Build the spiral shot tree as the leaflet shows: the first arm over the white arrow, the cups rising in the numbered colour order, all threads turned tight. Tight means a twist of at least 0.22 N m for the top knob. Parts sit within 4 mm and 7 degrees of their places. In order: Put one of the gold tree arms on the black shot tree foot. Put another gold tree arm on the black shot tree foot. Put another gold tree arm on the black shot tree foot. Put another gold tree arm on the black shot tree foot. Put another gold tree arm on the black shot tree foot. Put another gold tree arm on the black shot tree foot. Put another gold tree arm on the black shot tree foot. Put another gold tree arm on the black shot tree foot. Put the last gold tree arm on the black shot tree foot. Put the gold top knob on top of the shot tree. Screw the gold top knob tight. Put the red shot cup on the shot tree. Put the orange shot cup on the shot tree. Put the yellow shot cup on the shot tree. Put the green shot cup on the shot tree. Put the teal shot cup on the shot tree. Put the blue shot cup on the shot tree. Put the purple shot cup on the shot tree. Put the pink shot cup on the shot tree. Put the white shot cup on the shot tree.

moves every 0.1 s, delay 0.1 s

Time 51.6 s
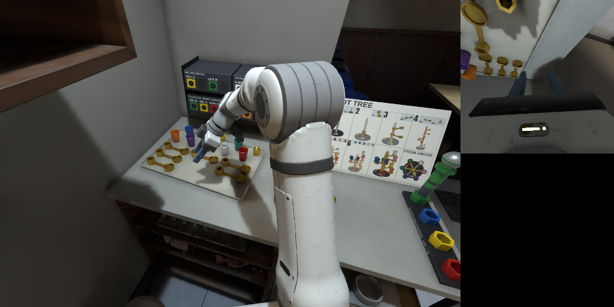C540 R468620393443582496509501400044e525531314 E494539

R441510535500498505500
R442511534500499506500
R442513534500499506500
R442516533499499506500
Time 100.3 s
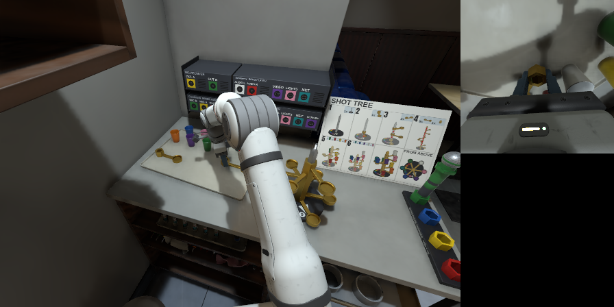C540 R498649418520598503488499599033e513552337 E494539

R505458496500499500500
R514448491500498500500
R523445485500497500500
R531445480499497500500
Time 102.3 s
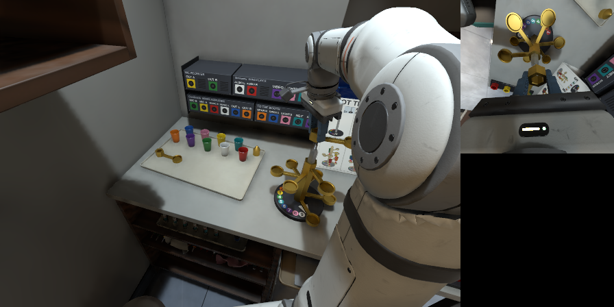C540 R565584370520598506477499597033e538518276 E494539

R502502499
hold
hold
R500504500
R500509500500501499500
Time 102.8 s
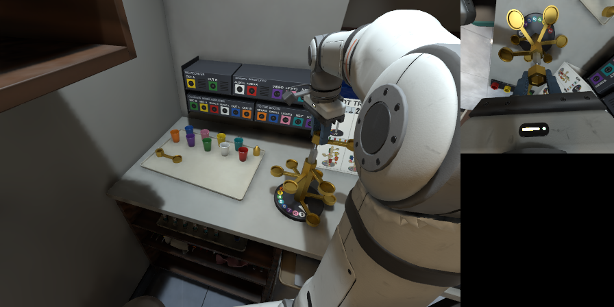C540 R566585369520598506477499597033e538518276 E494539

R500513500
R499515501
R500516500
R500516500
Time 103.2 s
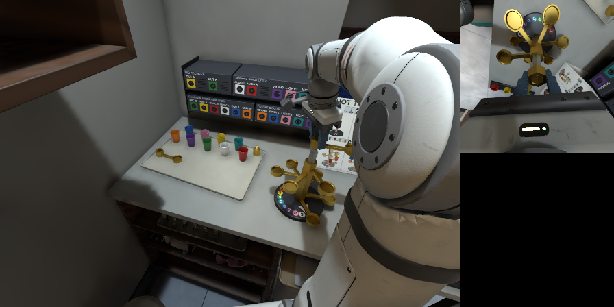C540 R566590369521598505478499597033e538518276 E494539

R500517500
R500518500
R500519500
R500518500
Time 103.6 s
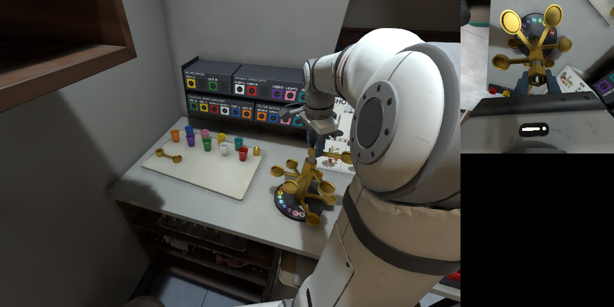C540 R566598369521598505478499597033e539519278 E494539

R500515500
R500509500
R500504500
hold
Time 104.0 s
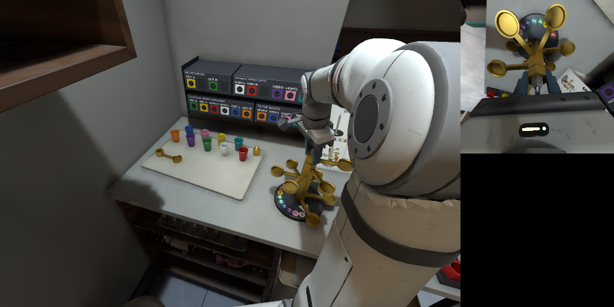C540 R566603369521598506478499597033e539519279 E494539

hold
R500500500500500500511
hold
hold
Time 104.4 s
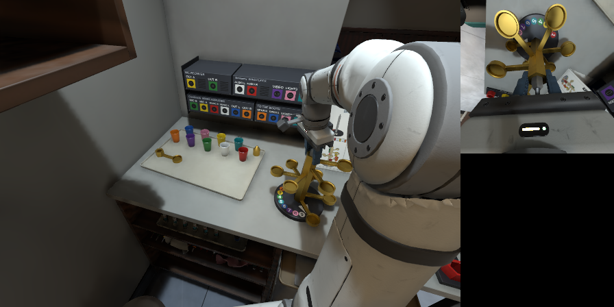C540 R566604369521598506478499597040e539519279 E494539

hold
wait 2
R499493499
R497486499
R491478499500498501500
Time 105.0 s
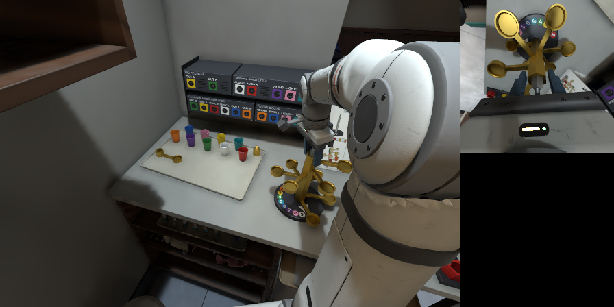C540 R565602369521598506478499597044e539519278 E494539

R485474500500497501500
R474477502499493502500
R462485505498488503500
R448496509498482505500
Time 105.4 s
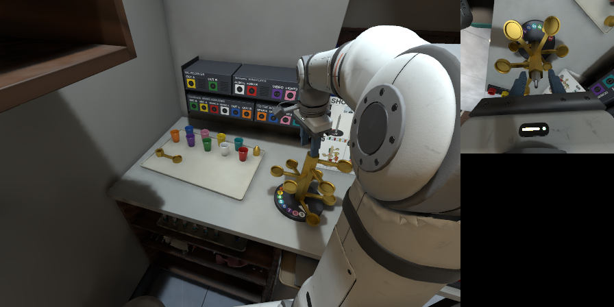C540 R557593370518598506470499596044e537518276 E494539

R438503512498478506500
R435509517498476505500
R436512521498474503500
R437514526499473502500
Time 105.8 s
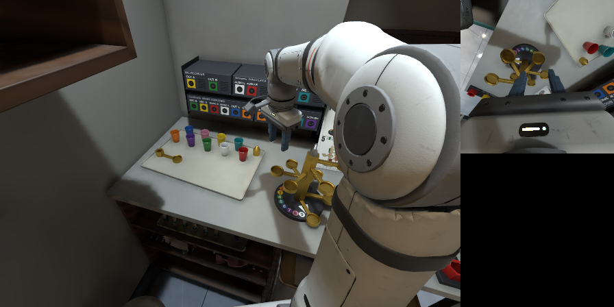C540 R532594375510599508442500582044e535519282 E494539

R439514529500473501500
R441514533501473500500
R441515535502473500500
R442516535502473499500
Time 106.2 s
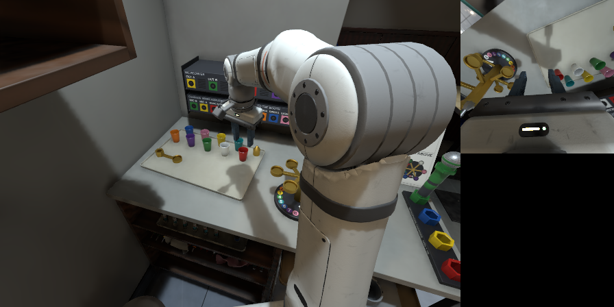C540 R510599386507599510418500558044e529522293 E494539

R442516534503474499500
R441517534504474500500
R441517533504474500500
R441518532505475500500
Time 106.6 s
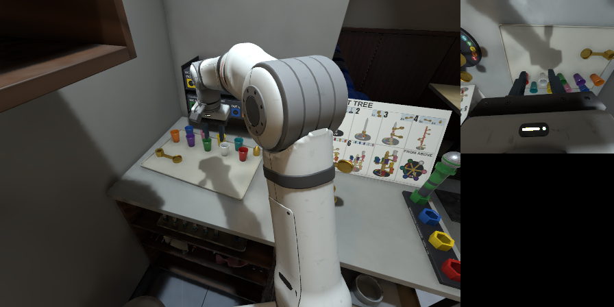C540 R483606401503599516402500519044e516531311 E494539

R441519532505476500500
R441520531506476501500
R441521532507476502500
R441522531508477502500
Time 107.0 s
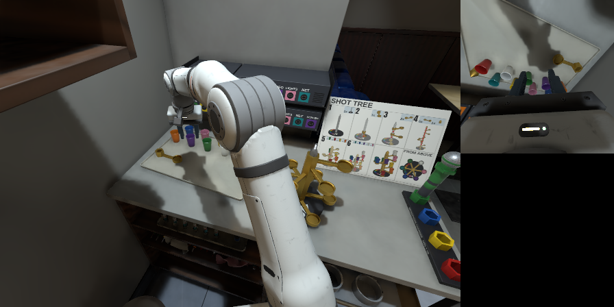C540 R462612412498598522401500489044e507539320 E494539

R441524531509477503500
R442528531509477504500
R446531530508479504500
R454535526507483504500
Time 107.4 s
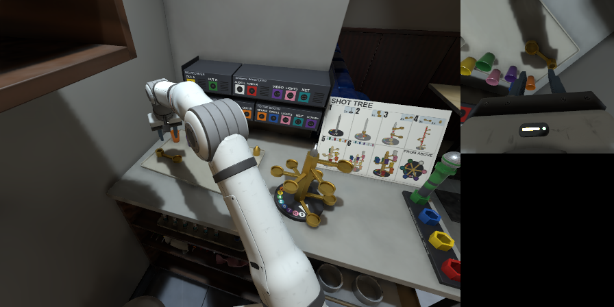C540 R434623426484594530411500454044e492558333 E494539

R463537521505487504500
R478530514504492503500
R491522508502496501500
R498510503
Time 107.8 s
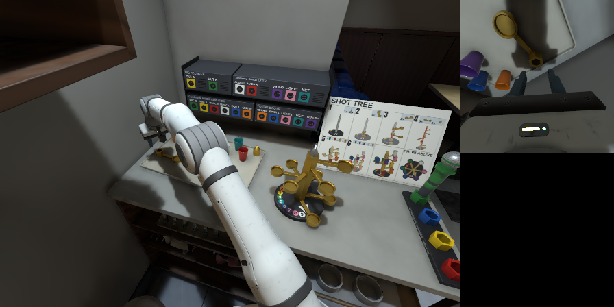C540 R421637433476591533420500440044e487571338 E494539

hold
hold
hold
hold
R500506503
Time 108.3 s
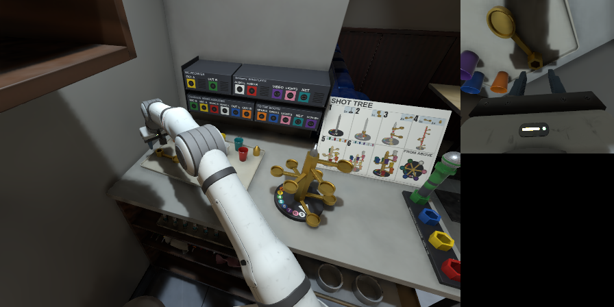C540 R421638434475591533421501439044e487571339 E494539

R500512504
R500519504
R500521503
R500519501
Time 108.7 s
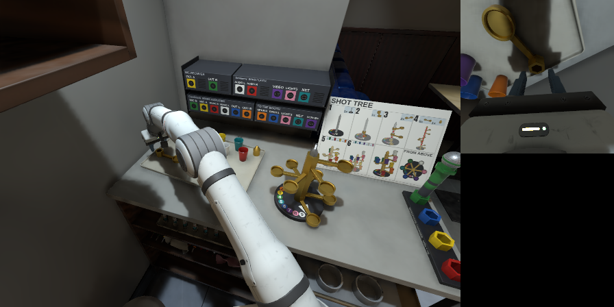C540 R420645435475591533421501439044e486575341 E494539

R500513501
R500505500
hold
hold
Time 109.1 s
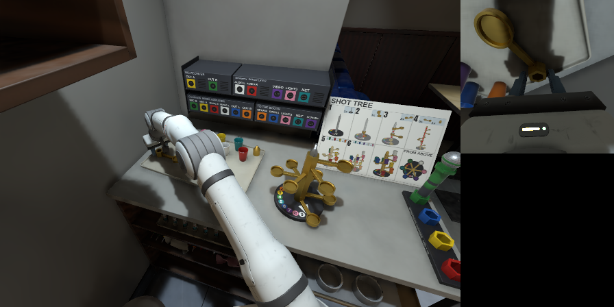C540 R420649436475591533421501439044e486576341 E494539

R500499500500500500460
R500499500500500500460
R500500500500500500460
R500500499500500500460
hold
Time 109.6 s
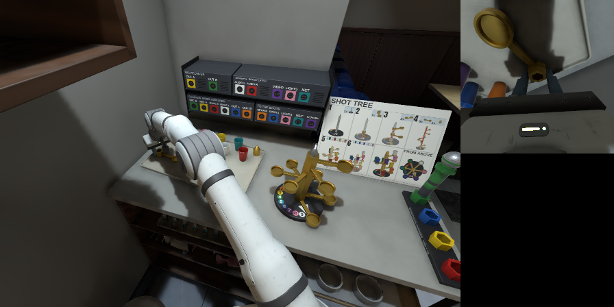C540 R420649436475591533421501439034e486576341 E494539

hold
hold
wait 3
R500494500
R501486500
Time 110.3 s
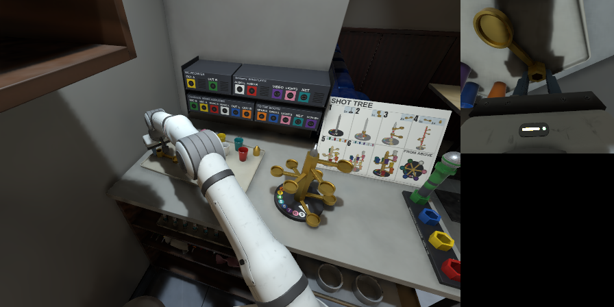C540 R420648435475591533421500439033e486576341 E494539

R503472499
R507462498500498500500
R517457494500494500500
R528459490500491500500
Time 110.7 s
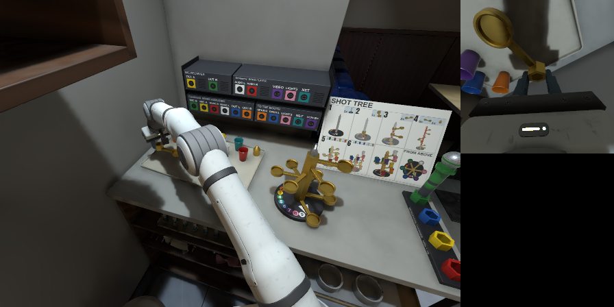C540 R422637435475591533422501438033e487572340 E494539

R540461485500488500500
R547463482500485500500
R551466480500484500500
R552469480499484500500
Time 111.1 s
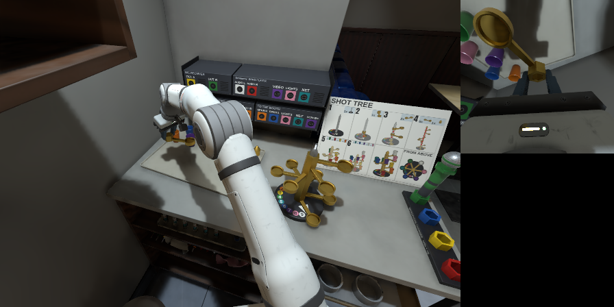C540 R442619427468591527437501423033e503550331 E494539

R553472479499485499500
R554473478500485499500
R554474477500486500500
R554475476499486500500
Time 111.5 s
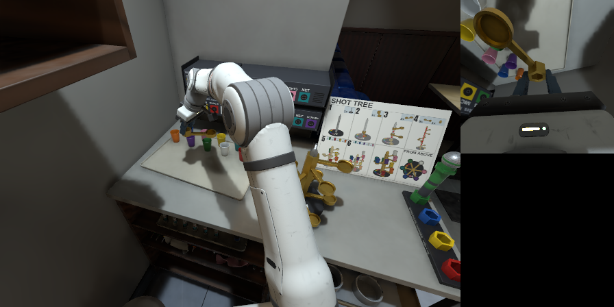C540 R464608419463591520455501411033e517537322 E494539

R554476476499487499500
R555477475500488499500
R555478474500488499500
R555479474499488500500
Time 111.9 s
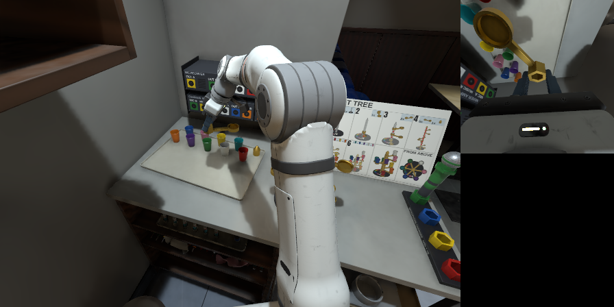C540 R487599408461591513471502404033e528529311 E494539

R555479474499487500500
R556480473500487499500
R555480472500488499500
R555481472499488499500
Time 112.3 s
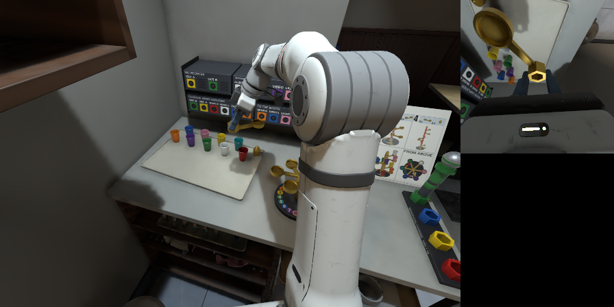C540 R510591397459591506489502401033e536525302 E494539

R556482472499488499500
R556484471499488499500
R556484470500488500500
R557486471500488500500
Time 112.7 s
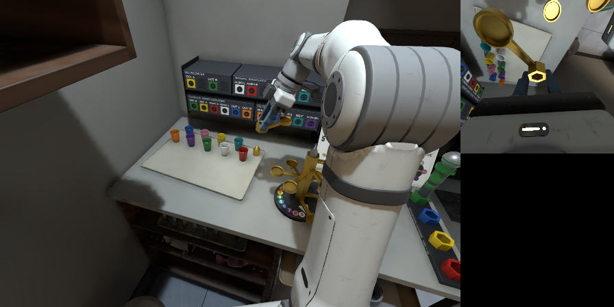C540 R530584386459591500504502400033e540523296 E494539

R557489471499489499500
R556492471499490499500
R552497474499492499500
R545502479500495499500
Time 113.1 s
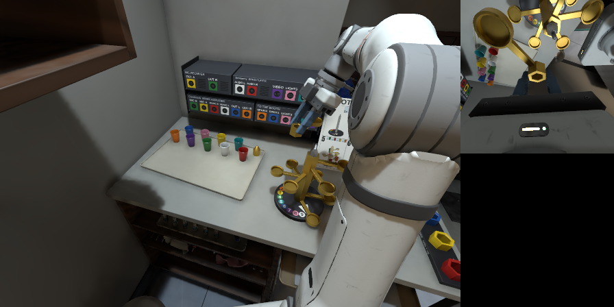C540 R555580373460591493520502402033e546521291 E494539

R531506486499497499500
R519506492
R509505497
hold
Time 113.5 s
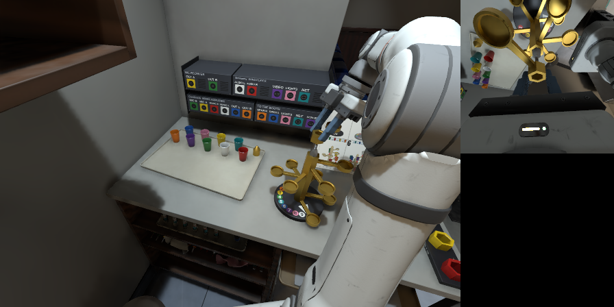C540 R564583369460591491523501403033e548522291 E494539

hold
hold
R500503500501500499500
R500508500
R499512500
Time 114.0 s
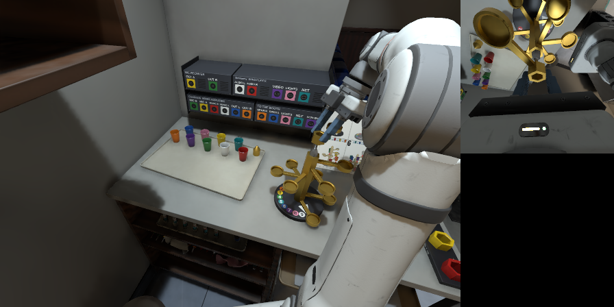C540 R564584369461592492523501403033e548522290 E494539

R500514500
R500515500
R500515500
R500514500
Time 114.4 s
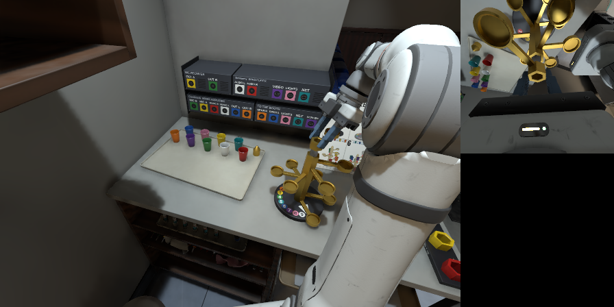C540 R564590369461592492523501403033e549522291 E494539

R500513500
R500510500
R500507500
R500503500
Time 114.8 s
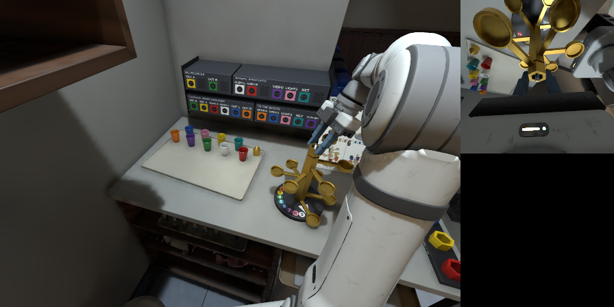C540 R564595369461592492523501403033e549522292 E494539

hold
R500501500500500499500
hold
R500500500500500500500
